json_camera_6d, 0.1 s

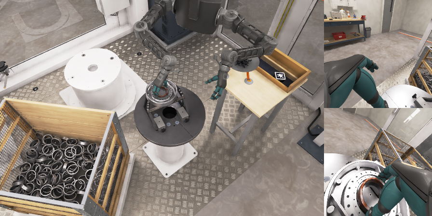R -6 -120 1673, 3 57 82, -67 62 -40, 82, tips 15 -2 125, 24 95 126, 6 94 125, -10 43 56. L 288 -108 1456, -55 53 64, -21 -83 51, 96, tips 15 13 123, 24 -106 124, 6 -107 125, -10 -40 66. Base. Camera 1908, -3 -56 -83
{"right": {"position": [-0.006, -0.120, 1.673], "rotation": [0.739, 0.543, -0.399, -0.673, 0.621, -0.401], "gripper": 0.082, "thumb": [0.015, -0.002, 0.125], "index": [0.024, 0.095, 0.126], "middle": [0.006, 0.094, 0.125], "ring": [-0.010, 0.043, 0.056]}, "left": {"position": [0.288, -0.108, 1.456], "rotation": [-0.806, -0.144, -0.574, -0.214, -0.834, 0.509], "gripper": 0.096, "thumb": [0.015, 0.013, 0.123], "index": [0.024, -0.106, 0.124], "middle": [0.006, -0.107, 0.125], "ring": [-0.010, -0.040, 0.066]}, "base": [0.000, 0.000, 0.000]}

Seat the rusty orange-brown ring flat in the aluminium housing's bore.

{"right": {"position": [-0.006, -0.120, 1.673], "rotation": [0.739, 0.543, -0.399, -0.673, 0.621, -0.402], "gripper": 0.067, "thumb": [0.016, 0.013, 0.126], "index": [0.023, 0.087, 0.126], "middle": [0.006, 0.089, 0.125], "ring": [-0.010, 0.043, 0.056]}, "left": {"position": [0.288, -0.108, 1.456], "rotation": [-0.806, -0.144, -0.574, -0.214, -0.834, 0.509], "gripper": 0.096, "thumb": [0.015, 0.013, 0.123], "index": [0.024, -0.106, 0.124], "middle": [0.006, -0.108, 0.125], "ring": [-0.010, -0.040, 0.066]}, "base": [0.000, 0.000, 0.000]}
